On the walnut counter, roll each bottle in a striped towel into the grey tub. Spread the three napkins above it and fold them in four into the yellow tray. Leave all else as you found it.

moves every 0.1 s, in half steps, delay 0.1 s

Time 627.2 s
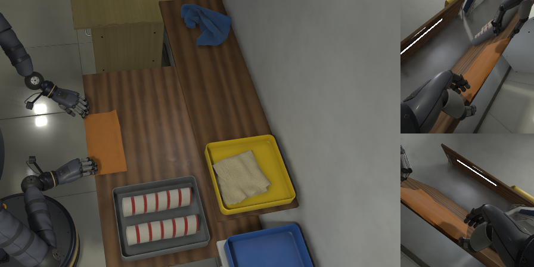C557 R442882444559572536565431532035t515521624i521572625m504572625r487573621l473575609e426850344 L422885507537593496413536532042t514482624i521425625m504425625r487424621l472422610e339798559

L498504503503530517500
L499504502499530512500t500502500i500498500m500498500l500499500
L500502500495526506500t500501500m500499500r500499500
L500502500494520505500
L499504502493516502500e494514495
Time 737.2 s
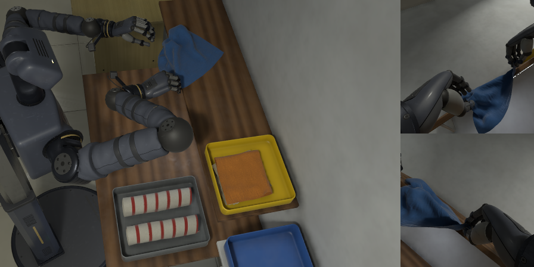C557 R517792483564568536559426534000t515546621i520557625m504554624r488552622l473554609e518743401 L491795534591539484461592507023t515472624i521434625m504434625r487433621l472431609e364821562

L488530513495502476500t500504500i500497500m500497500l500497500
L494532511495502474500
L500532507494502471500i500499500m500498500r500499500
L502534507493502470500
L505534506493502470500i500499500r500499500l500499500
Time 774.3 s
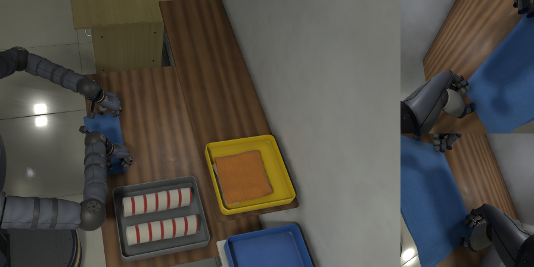C557 R468885452498596472573520565030t515524624i521569625m504570625r488570622l473572609e460815370 L452885512478596517403480486031t515476625i521430626m504431625r487430621l473428609e366836535

hold
L497500500
R500504497498500499500 L497504500
R500508497 L497510500
R500508497 L496512502
R500508497499500502500 L496512502
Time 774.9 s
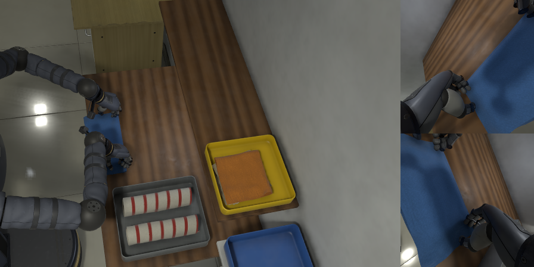C557 R468886451499596472573520565030t515524624i521569625m504570625r488570622l473572609e460815370 L452886512479596517403481486030t515476625i521431625m504431625r487430621l473428609e366836535

L496512502
Ri500501501 L499512502499502504500
R502508497 L506512502
R504508495499502502500 L516512502500504503500
R505508494 L523512502500504503500i500496501
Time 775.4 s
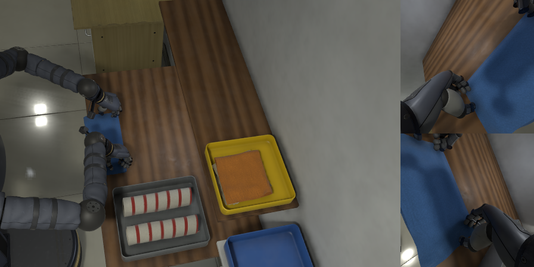C557 R468886451498596472573520565030t515524624i521568625m504570625r488570622l473572609e460815370 L453886512478596517403481487029t515476625i521434625m504431625r487430621l473428609e366836534

R506508492497504500500i501503501 L533510502499506502500i500492502
R509506492497504500500 L537512500499506502500i500490502
R509506492499504502500i500504501 L539514501500506503500i501488503
R509506492499504502500 L542514501500508503500i501486503m500499500
R508506493499504502500i500505501 L543516499499508502500i501484504
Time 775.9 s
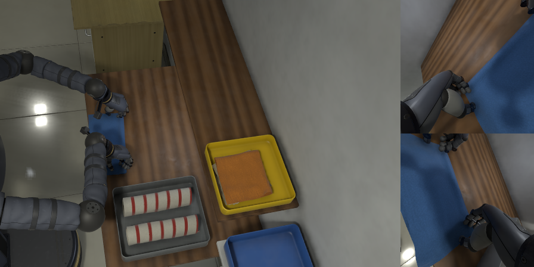C557 R469886450498596472575520563029t515524624i521568625m504570625r488570622l473572609e460815369 L461887512479596518402480492026t515476625i520438623m504432625r487430621l473428609e373837532

R506508495497504500500 L544518498499508502500i501483504
R506508495497506500500 L542518496502508501500i501481504
L542518496502508501500i502479503m499498501
R506508495499504502500 L541520495500508503500i502477503m500499501
R505508496499504502500i500504500 L539520494500508503500i502476503
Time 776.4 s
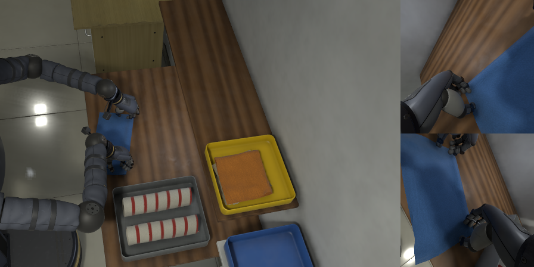C557 R469886449497596472577520560030t515524624i521569626m504570625r488570622l473572609e460815369 L472887512481596520402481499026t515476625i520439624m504431625r487430621l473428609e382838528

R505508496499504502500 L535520493500508503500i502475503
R504508498499504502500 L532520494499506504500i502475503
R502508497499504502500 L529520494499506504500i502474503
Ri499503501 L525522493i502474502m500500499
R503508500499502502500i499502501 L519522494500504503500
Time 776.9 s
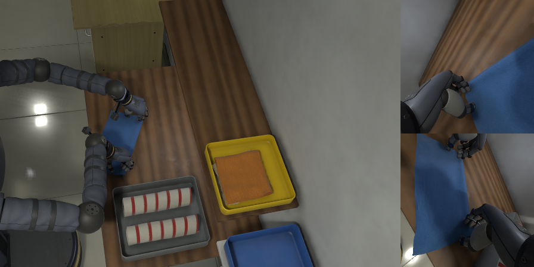C557 R469886448496596473579520558031t515524624i521571625m504570625r488570622l473572609e460816368 L481886510482596521402481505029t515476625i521434625m504430626r487430621l473428609e391837524

L512522497i503475501
Ri500501500 Li503476501
R504510498
Li503479501
Ri501501501 L500524500
R503508500497502500500i501500501 L507522498501502506500
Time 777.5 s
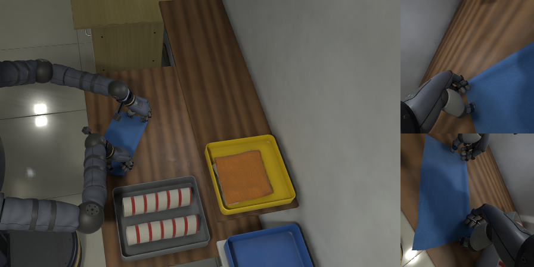C557 R469886448496596473579520558031t515524624i520571625m504570625r488570622l473572609e460816368 L483886509484596521402482507031t515476625i521429625m504430625r487430621l473428609e392837523

L514520495501504506500i502480501
R501510498499502502500 L518520493499504504500i502481501
Ri501500500 L518520493499504504500i502482501
R498508499498502503500 L519518491501504506500i502483501
R498508499498502503500 L520518490501506506500i502484501
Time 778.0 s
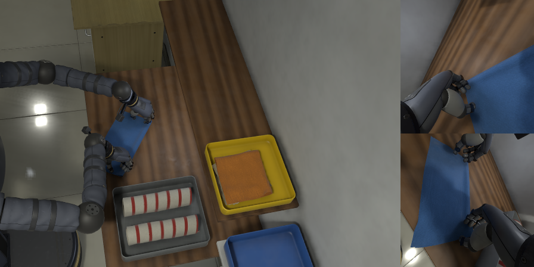C557 R469886448496596473580520556030t515524624i521570626m504570625r488570622l473572609e459816369 L488886508484596521402481510033t515476625i521426626m504430625r487430621l473428609e395836521

R498508499 L520520490499506504500i502486501
R496508499499502502500 L520518487499506504500i502487501
R494506498 L520518487501506506500i502488501
R494506498499502502500 L521520485502506504500i502490500
R496508499499504502500 L520518483500506503500
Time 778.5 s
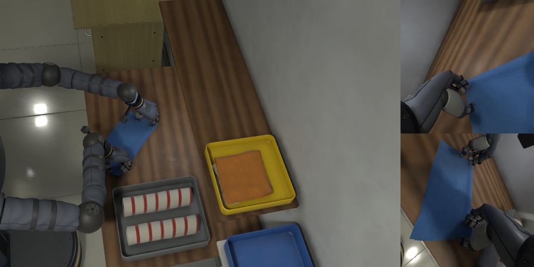C557 R468886448495596473581520555031t515524624i522570626m504570625r488570622l473572609e459816369 L493886505485596522403481515032t515476625i521427626m504430625r487430621l473428609e400836517

R496508499 L520518483499506504500i502490500
R493508500i499500500 L519518481499506504500i501490501
R491506498499502502500 L517516480500506503500i501491501
R491506498 L518516479500508503500
R491506498499502502500 L518518479500508503500i502491502
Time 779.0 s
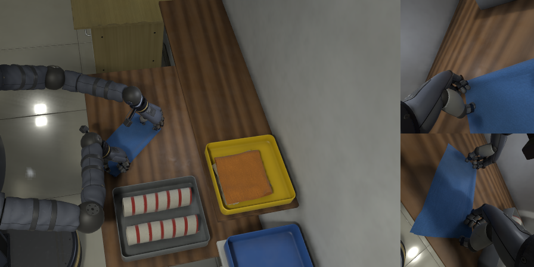C557 R466886448495596473583520553030t515524624i520569625m504570625r488570622l473572609e459817369 L498886500486596523404481520032t515476625i521428625m504430625r487430621l473428609e405835513

R490506497499504502500i501500500 L517518477500508503500
R490506497 L515518473502508504500i502490502
R488506499 L513518472501506506500
R488506499500502503500 L511518471499506504500
R487506498500504503500 L511520471500508503500i502488501
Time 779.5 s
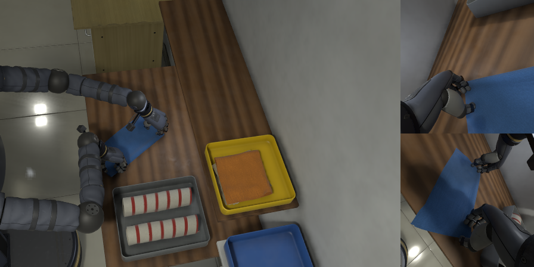C557 R463886447494596473584520551030t515524624i521569625m504570625r488570622l473572609e459818369 L502886494487596524405481526030t515476625i521432625m504430625r487430621l473428609e409834509

R487506498 L510520470500508503500
R487506498499502502500 L508520469499508504500
R487506498499502502500 L507518470499508504500i502487502
R487504498499502502500i500501501 L505518469500508503500
R487504498499502502500 L504520468500508503500i502486502
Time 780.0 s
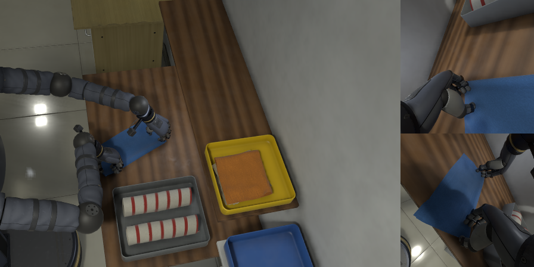C557 R459886447493596473585520549030t515524624i521569625m504570625r488570622l473572609e458819369 L505886487489596525407481532030t515476625i521432625m504430625r487430621l473428609e412834505

R487506498499502502500 L501520468
R486506499499504502500i501501500 L499520467501506506500i502486502
R485506497 L499520467501508506500i502486502
R485506497499502502500 L498520469499508504500i502486502
R487504498499502502500 L495520469500506503500i502485502
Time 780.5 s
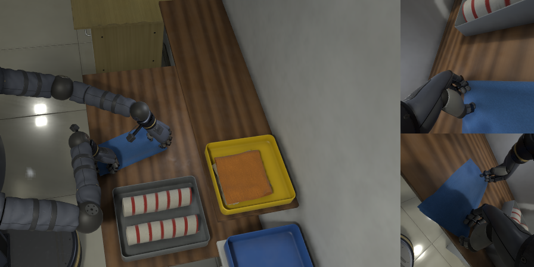C557 R455886446492596473586520546031t515524624i521570626m504570625r488570622l473572609e458820370 L506886480491596525409481538030t515476625i521431625m504430625r487430621l473428609e414834502

R487504498499502502500 L494522468502506504500
R487506498499502502500 L494520468501506506500i503486502
R487506498 L493520470501506506500
R488504496500502503500 L494520471501506506500
R490504497 L493522472501506506500
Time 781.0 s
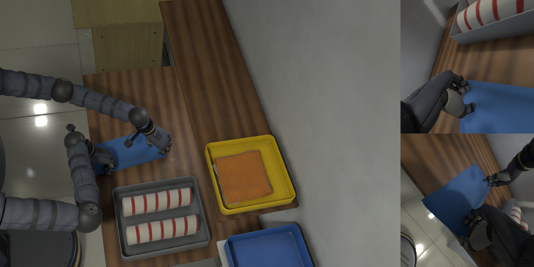C557 R452886446492596473587520545031t515524624i521570626m504570625r488570622l473572609e457821371 L505886473492596526411481541031t515476625i521430626m504430625r487430621l473428609e415834500

R490506497499502502500 L492522474499506504500
R490506497i499499500 L491520476499506504500
R491504498499502502500 L489520477i503488502
R491504498 L491520478502504504500
hold
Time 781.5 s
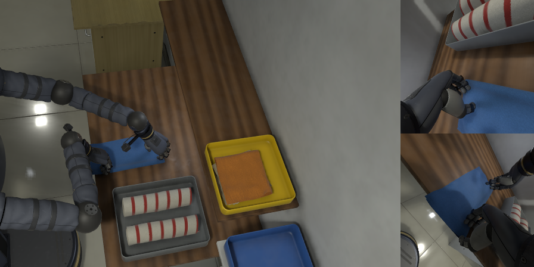C557 R449886445491596473588520543031t515524624i520570626m504570625r488570622l473572609e457822371 L504886467494596526413482545032t515476625i521429626m504430625r487430621l473428609e415836498

Li503490501
hold
Ri501499500
L495520496i502491501
R500502500 L494516498
R500500500t500498500i501501500m500501500r500502500l500501500 L494510498t500501500i502490501r500499500l500499500
R500494500500500500500i500502500 L493500502
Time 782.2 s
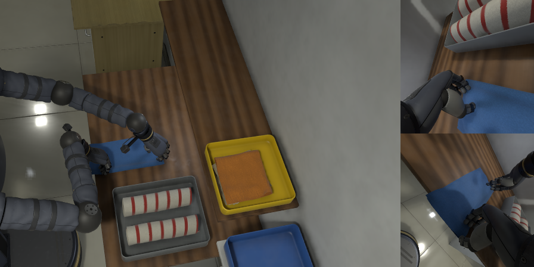C557 R448886445491596473588521543031t515524624i521569626m504570625r488570622l473573609e456822371 L504886466493596526413481546032t515476625i521428626m504430625r487430621l473428609e415836498

R498488499501500498500t500497500i500504500m500503500r500503500l500503500 L489490504t500502500i502490500m500498500r500498500l500498500
R497486498505498496500 L480478510498500499500i501493500r500498500
R495488496508498493500t500497500i500503500m500503500r500503500l500503500 L467470515495500494500t500502500i499500499m500497500r500497500l500498500
R491492496510498490500 L452472522491498488500i498507499r500498500
R488496493512496487500t500497500i500502500m500503500r500503500l499503500 L441478526489498484500t500502500m500498500r500498500l500498500
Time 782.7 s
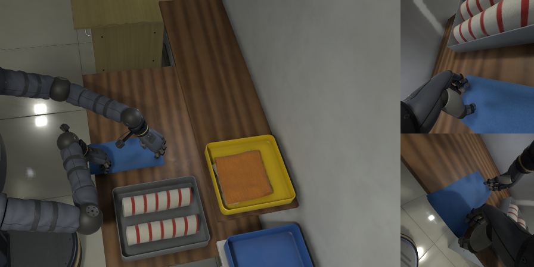C557 R447883445496597478588514545039t515520624i521574626m504574625r488575622l473576609e457822369 L497880469497597523412486546039t515478625i522422626m504427625r487427621l473425609e408838506

R488500493513494485500 L436480530487498483500t500502500l500498500
R489500492515494483500t500497500i500503500m500503500r500503500l500503500 L433482530486496482500t500503500i500501500m500498500r500498500l500498500
R490502490515496483500l500502500 L433482530486496482500l500498500
R489502492515496483500t500497500i500503500m500503500r500503500l500503500 L435482531489498482500t500502500i500498500m500498500r500498500l500498500
R488502493515496483500m500502500l500502500e500504487 L435482531489498482500
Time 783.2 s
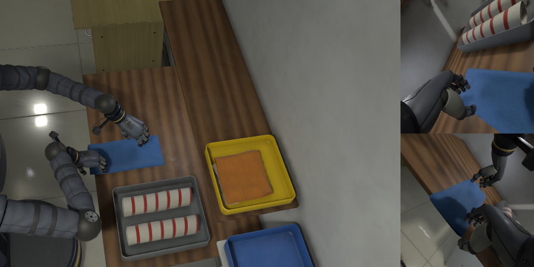C557 R445883443509599490587497550046t515517624i521577626m504577625r488578622l473580609e457824365 L482875476512598513410505544041t515481625i521425625m504425625r487424621l473422609e389843519

R489502492516494485500t500497500i500502500m500502500r500502500l500502500 L434484529486496482500t501502500i500498500m500498500r500498500l500498500
R490502493517494483500t500498500 L433488523486496482500
R490504493516494482500m500501500r500501500l500501500 L433496517487496480500t500502500i500499500m500498500r500498500l500498500
R493506492516496482500 L434506506484496478500
R496508495516496482500 L432514497483496475500t500502500i500498500
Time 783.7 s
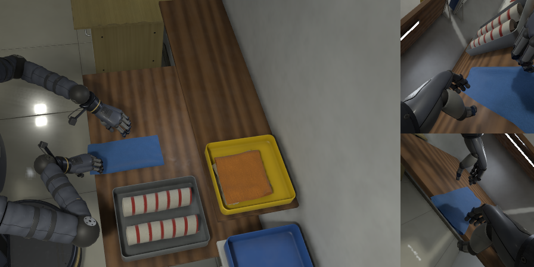C557 R443883442527596507581474552051t515514624i521580626m504580625r488581622l473583609e455827360 L463872481532595500412529539047t515484625i521423625m504422625r487422621l473419609e358842531

R498510496519494481500 L431520489483496475500
R497510498519494481500e494510491 L432524485482498474500m500499500r500499500l500499500
R496510495519494481500 L433526480482498474500t500501500
R498510496517494480500 L433528483482496474500t500501500i500499500m500499500r500498500l500498500
R498512496516494482500 L433528483482494474500
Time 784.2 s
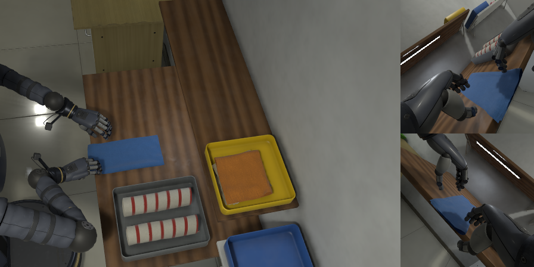C557 R443886442542588524572452550051t515514624i521580626m504580625r488581622l473583609e453830357 L446877477554583486422555529050t515486625i521421625m504421625r487420621l473418609e329844523

R498510496517494483500e483524485 L437530484485496477500t500501500m500499500
R500510497516496485500e480528480 L451530486487496480500
R501512498513496485500e480526483 L466530489491498486500
R503512500511496488500e483522485 L484530491494498491500
R504512501509496492500e485518487 L499530494
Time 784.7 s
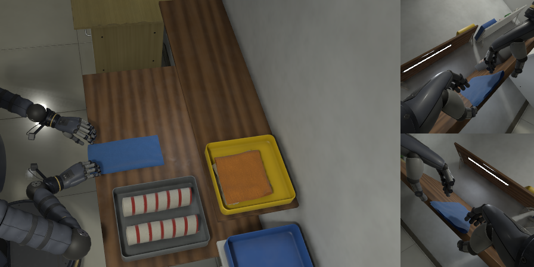C557 R443888442552577537562436545051t515514624i521580626m504580625r488581622l473583609e449837353 L435885474567572480431570520051t515486625i521420625m504420625r487419621l473417609e314846510

R504510501508498493500 L505528496498500499500
R503508500505498494500 L505524496
R500506500504498495500 L504516498
R502502501 L504508498
L503504500
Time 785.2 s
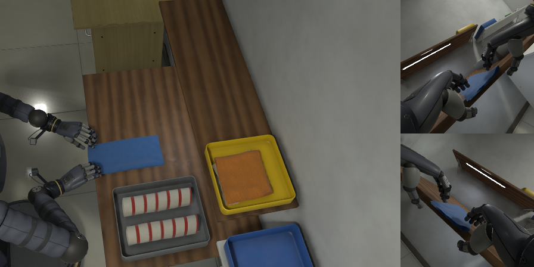C557 R444890442555573541558431544051t515514624i521580626m504580625r488581622l473583609e447838352 L436890473567571480432570520051t515486625i521420625m504420625r487419621l473417609e315848509

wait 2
R500500500
Rl500499500 L500500500l500501500
R504502501501500498500 L504502498
R506504502t500501500i500499500r500498500l500499500 L508504499500500497500t500499500i500501500r500502500l500501500
R506508502t501506500i499497500m500499500l500499500 L511508498t500494500i500503500m500501500
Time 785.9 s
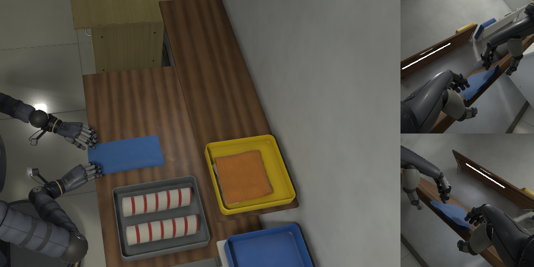C557 R445890442556572542558431543051t515514624i521579626m504580625r488580622l473582609e447839352 L437890473568571480432571520051t515486625i521421625m504420625r487420621l473418609e316849508

R505510504t500503500i500498500m500497500r500498500l500498500 L511510498500498497500t500497500i500502500m500503500r500502500l500502500
R505512504t500506500i500496500m500498500 L508512499t500494499i500503500m500502500
R502512501t500502500m500497500r500497500l500498500 L503510500t500498500i500503500m500503500r500503500l500503500
Rt500504500m500499500r500497500l500497500 L500506500t500496500m500501500r500503500l499503500
Rt501510498i500494499m500496499r500493500l500493500 L498502499t501490498i500506499m500503499r500506500l499506500
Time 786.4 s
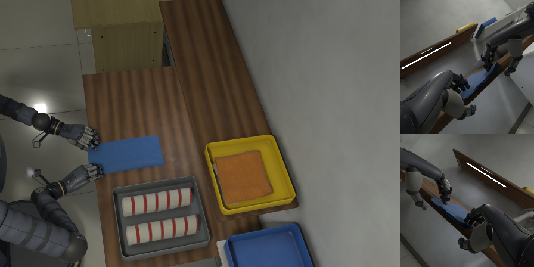C557 R446893443556572542558431543041t515519624i521575626m504577625r488577622l473579609e446839353 L439893473569570480433572519042t515480624i521425625m504423625r487423621l473421609e318851507

R497498500t500499500i500499500m500498500r500495500l500495500 L498498496t500501500i500501500m500502500l500505500
R496496502t500505499i500495499m500498500r500494500l500495500 L498496496t500495499i500505499m500502500r500505500l500505500
R496496502t499499501i500497500m500498501r500498500 L498496496t499501501i500503500m500502501
R499494502t500502500i500495500m500496500r500496500l500496500 L497496498t500498500i500504500m500504500r500505500l500504500
R499494502t500502501m500495500 L497496498t500498501i500503501m500504501
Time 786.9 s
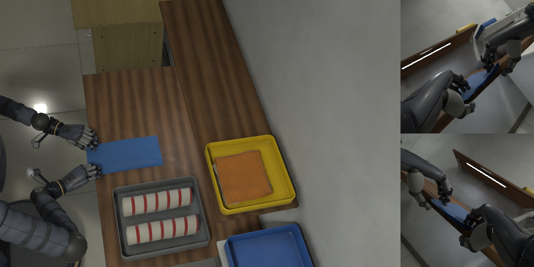C557 R445892443555572542558431543032t515524624i521570625m504573625r488569622l473571609e446840353 L438892472569570480433572519032t515475624i521429625m504427625r487431621l472429609e317851506

Rt500503500i500495500m500495500r500495500l500495500 L500494497i500504500m500505500r500505500l500505500
R497496500t500503500i500496500m500495500 L500492497t500497500i500505500m500505500
R497492500t500504500i500495500m500495500r500495500l500495500 L500492497t500495500i500506500m500506500r500505500l500505500
R499492502i500495500m500495500 L501494498i500505500m500505500
R499492502t500504500i500495500m500495500r500495500l500495500 L501492498t500496500i500506500m500505500r500505500l500505500
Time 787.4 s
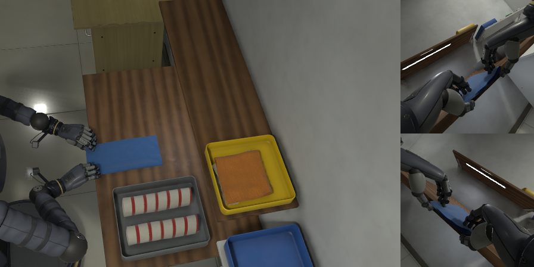C557 R445890444556572542558431543019t515529624i521563625m504564625r488562622l473564609e446839353 L438890471569570480433571519019t515470624i521437626m504435626r487438622l472435609e317851506

R499492502t500504500i500496500m500495500 L501490498t500496500i500505500m500506500
R499490502t500504500i500495500m500495500r500495500l500495500 L500490497t500496500i500506500m500505500r500505500l500505500
R499490502t500504500i500496500m500495500 L500490497t500496500m500506500
R499492502t500504500m500496500 L500492497t500498499i500502499m500501499r500505500l500505500
Rt500502499i500498499m500499499r500497500l500497500e504496505 Lt501488496i499507497m500504498r500505500l500506500
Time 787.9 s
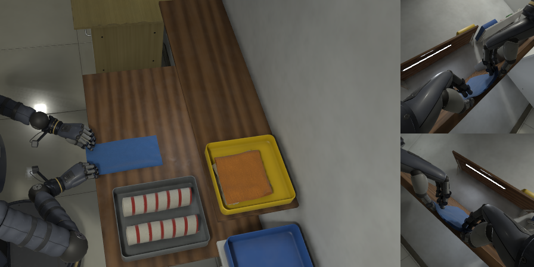C557 R444888444556572542558431543007t515535624i521556626m504557625r488557622l473559609e447839353 L438888471569570480433572519006t516465624i521444626m504443626r487444622l472441609e316850506

R500498500t501511497i499493498m500497499r500494500l500494500 Lt499498500i500501500m500501500r500499500l500499500
Rt502519493i499489496m500495498 Lt500496499i500502500m500501500r500502500l500502500
Rt502520492i499489496m500494498 Lt501488496i500507498m500503499r500502500l500502500
Rt502521491i499487495m500494498r500498500l500498500 Lt502478490i499512495m500507497r500504500l500504500
Li499512495
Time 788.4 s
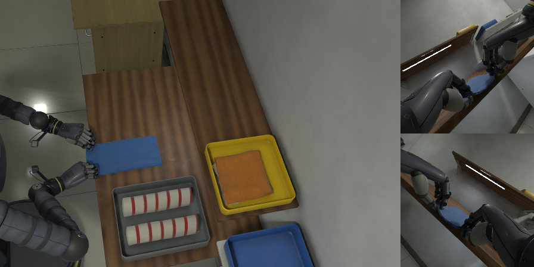C557 R444887444556572542558431543000t516540623i520554625m504554625r488550622l473552609e447838353 L438888470569570480433572519000t515459623i521445625m504446624r487449622l472447609e316850506

Rt502522490i499486494m501494497l500498500 Li499513495
Rr500499500 Ll500501500
Lr500501500
Ri501485494 Lt503481492m501506498
hold
Ll500501500
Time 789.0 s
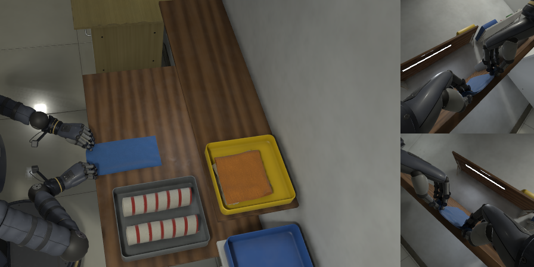C557 R444887444556572542558430543000t516540623i522554625m504554624r488549622l473551609e447838353 L438888470569570480433572519000t515456622i522445626m504446625r487450622l472448609e316850506

Rt501523490i497486494 Li497515494r500501500
Rr500499500 Lt503481491m500507497
hold
Ri499485494m500494498
Ll500501500
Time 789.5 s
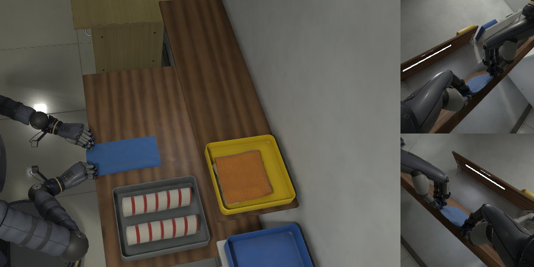C557 R444888444556572542558431543000t517540623i522554626m504554625r488548622l473551609e447838353 L438888470569570480433572519000t513456622i520444626m504447625r487451622l472450609e316850506

hold
Rm500493497l500499500
hold
Rt501523490
R500498500r500499500 L500498500
L502496501
R503494500i497484494 L502494501
R504490501 L504490501
R507486500499502502500m501494497l500499500 L504486501500502503500
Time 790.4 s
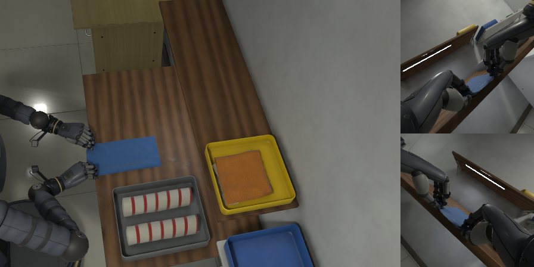C557 R445887444556572542558431543000t516541623i520554626m504552625r488547622l473550609e448838353 L439887471569570480433571519000t513456622i520444626m504447625r487451622l473450609e316850506

R509484502498502503500t503523490i501483493m501494497 L506482502502502504500
R513476502496500505500 L510476503502500504500
R515468503496500505500e518474496 L515468503501500506500
R519460504496500505500t501523490e521468498 L518460503501500506500
R522456507495500506500e522466494 L521454505502500507500
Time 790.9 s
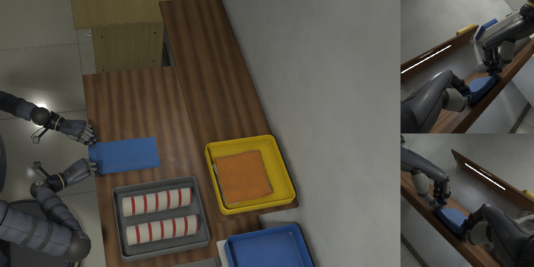C557 R447882445554575540560433544000t517542623i523554626m504550624r488547622l473549609e450834352 L441882471566572480431569520000t513456622i519444626m504447625r487451622l473450609e318849510

R525450506495500506500e522464491 L522450507501500508500
R526446505495500506500e523460492 L527446507500500510500
R530442507495500506500e523456492 L530442507500500510500i500516494
R531440508494500508500e523452492 L531438508500500510500
R532438507494500508500e522448494 L532436507500500507500r500501500
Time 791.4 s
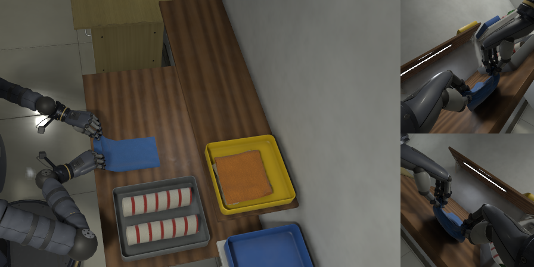C557 R455867446549580536564440547000t518542624i523554627m504550624r488547622l473549609e457822350 L448867473560578481425562521000t514456622i520444626m504447625r487451622l473450609e330847520

R532436507495500506500e520448493 L532436507500500507500t504480491
R532434507495500506500e518448493 L532436507500500510500
R532434507495500506500e517448490 L532434507500500510500
R534432505495500506500e514446495 L534432508500502507500m501507497
R535432506495500506500e513444492 L532430507498502506500
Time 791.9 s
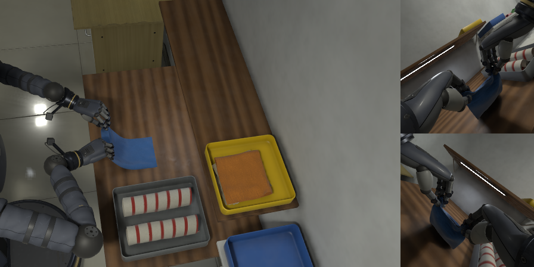C557 R463850448543584532568446550000t518542624i523554627m504550624r488547622l473549609e462808348 L457850475553583481420556521000t514456622i520444626m504446625r487452622l473450609e347843529

R535428506496500505500e510444493 L534428505500500507500i500517493
R535428503496500505500e508442493 L535428506500500507500
R536426502e506442489 L536426505498500506500
R536424502498500503500e503446490 L535424503496500505500
R535424496e500448487 L534422498498500503500
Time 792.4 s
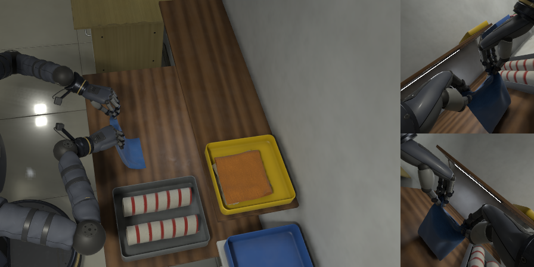C557 R471833449539587530570451552000t518543624i524555627m504550624r488547622l473549609e464795346 L465833476548585479417552521000t514456622i521445626m504446625r487452622l473450609e362839533

R533422492499500502500 L533422492498500503500
R530420483499502502500 L532420484
R529418474e491448466 L529418477497500500500
R528418466500502500500e486446462 L525418469497500500500
R525418459501502498500 L524416461497500500500
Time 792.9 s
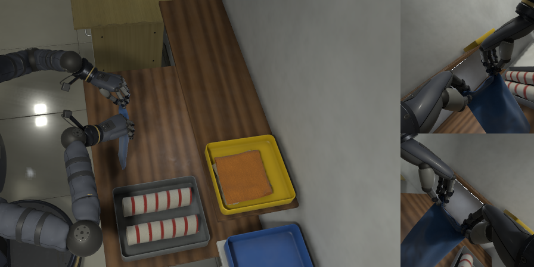C557 R481810445538588528571453552000t518543624i524555627m504550624r488547622l473549609e462779338 L474810472546586477416550519000t514456622i521445626m504446625r487452622l473450609e389830531

R523416452501502498500 L522414454497500498500
R520416445501504498500 L519414447497500498500
R520414443502504497500 L519414444497500498500
R518414441501504496500e469464447 L520414443495498496500
R520414440501502496500e466468448 L518414441495498496500
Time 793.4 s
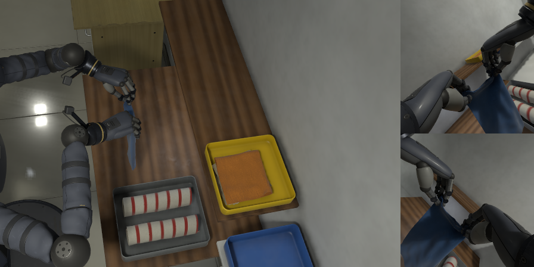C557 R487787432541587528572451549000t518543624i524555627m504550624r488547622l473549609e455770325 L480787459547585474416551518000t514456622i521445626m504446625r487452622l473450609e411817521

R518412439502502497500e466472452 L516412442495500496500
R518414439502504497500 L518412441495500496500
R518414439502504497500 L520414440
R518418439502504497500 L518416439497500498500
R518418436 L516418437496500495500e537424450
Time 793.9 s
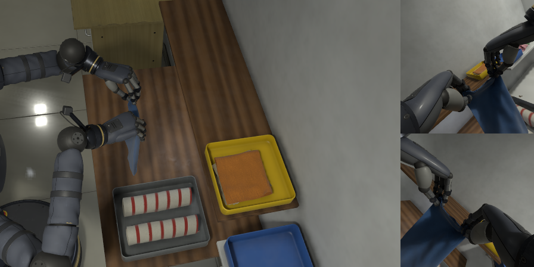C557 R491764416544585529572447546000t518543623i524555627m504550624r488547622l473549609e447764314 L485764443548583471417554515000t514456622i521445626m504447625r487452622l473450609e427798507

R517418433501502498500 L516418435e524408468
R517418433502502497500 L516418435497500498500e510390480
R515420432504504498500 L516420435497500498500e501384478
R515422432 L516422435495500496500e504406458
R517422430501504498500 L515420432e506426442
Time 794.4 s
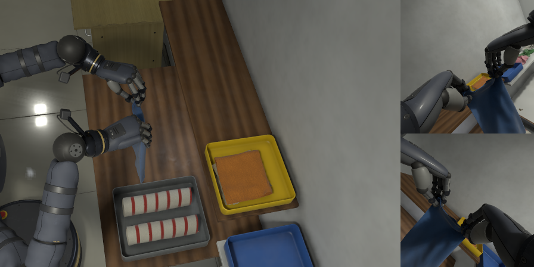C557 R496743398546584530572445543000t518543623i524555627m504550624r488547622l473549609e441761308 L490743425550581470418556514000t514456622i521445626m504447625r487452622l473450609e430772498

R518424429502504497500 L517422430497500498500
R518426429 L515424432498500496500
R514430433503502500500 L513428435e488432439
R513436442503504500500 L512436444497500498500e476424455
R510444453 L512444454497500498500e469426465
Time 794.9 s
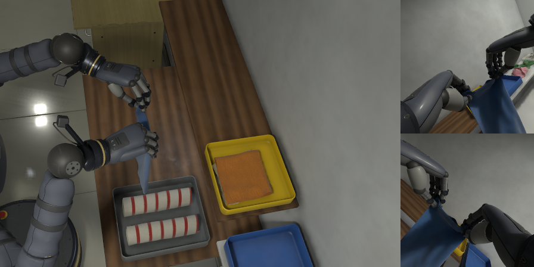C557 R501723380547583531572444540000t518543623i524555627m504550624r488547622l473549609e438757307 L494723407552579468419558513000t514456622i521445626m504447625r487452622l473450609e428752480

R507456463501502498500 L511454466497500498500e471440469
R507464470 L507462473497500498500e475452474
R507474478501502498500 L507474480e481466481
R505482484 L505484486e487478488
L504492495e492490494
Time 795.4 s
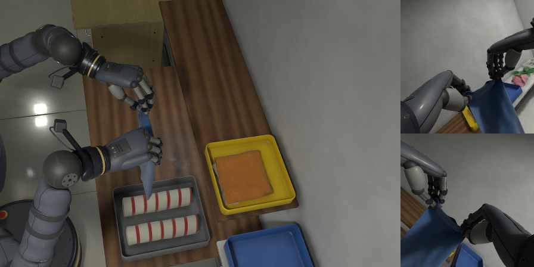C557 R502714372548582531572443538000t518543623i524554627m504550624r488547622l473549609e437754308 L496713398553578467420559512000t514456622i521445626m504447625r487452622l473450609e423741474

L502496501e496496499
hold
hold
R500500500
hold
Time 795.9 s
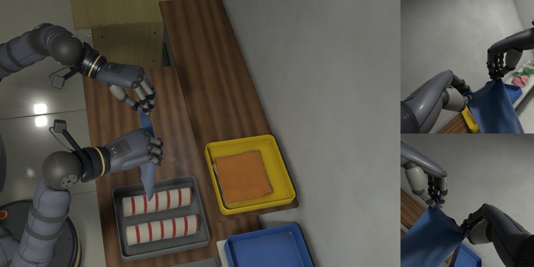C557 R503713371549582531572442538000t518543623i524554627m504550624r488547622l473549609e437753308 L497712397553578467420559512000t514456622i521445626m504447625r487452622l473450609e422740473

hold
hold
hold
hold
hold
